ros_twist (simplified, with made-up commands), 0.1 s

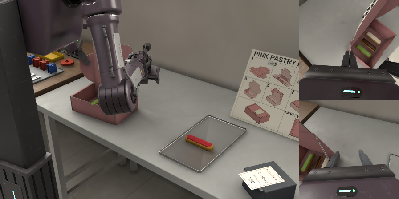R 470 -160 170, 70 16 -70, 24 -97 0, 61. L 496 173 182, 23 -42 -88, -87 -49 1, 2. Base. Camera -762 -818 836, 77 41 -48, 46 -89 -2

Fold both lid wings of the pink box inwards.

right_twist: {linear: {x: 0.030, y: 0.055, z: 0.007}, angular: {x: 0.04, y: -0.07, z: 1.00}}
right_gripper: {position: 0.062}
left_twist: {linear: {x: -0.028, y: -0.025, z: -0.004}, angular: {x: 0.01, y: 0.01, z: 0.97}}
left_gripper: {position: 0.004}
cmd_vel: {linear: {x: 0.000, y: 0.000}, angular: {z: 0.00}}
